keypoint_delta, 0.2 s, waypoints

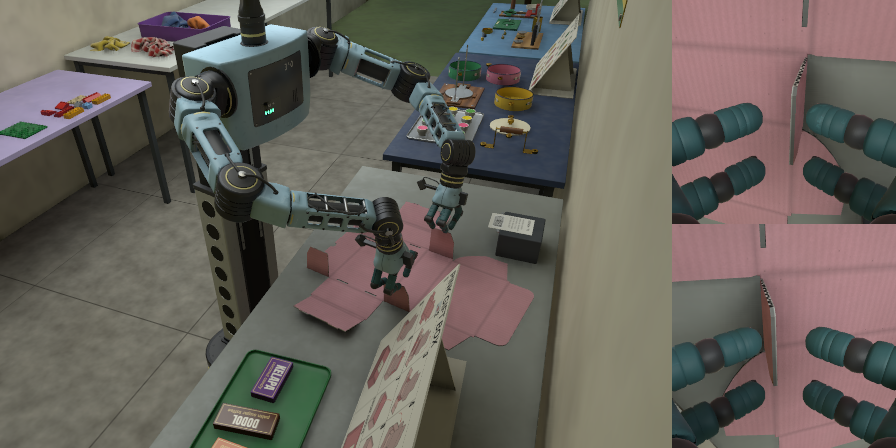R 119 840 976, 15 97 21, 55 -26 80, 22, tips 19 -19 110, 19 19 109, -19 19 109, -19 -19 109. L 258 841 1178, -15 97 -21, 55 26 79, 22, tips 19 19 109, 19 -19 109, -19 -19 109, -19 20 109. Base. Camera 919, -2 57 82, 100 3 0

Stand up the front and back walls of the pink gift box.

R497492543471504461493509492t500491503i500509503m500509503r500492503 L463496519510501512504503504t500501500i500500500m500500500r500500501 B500500500
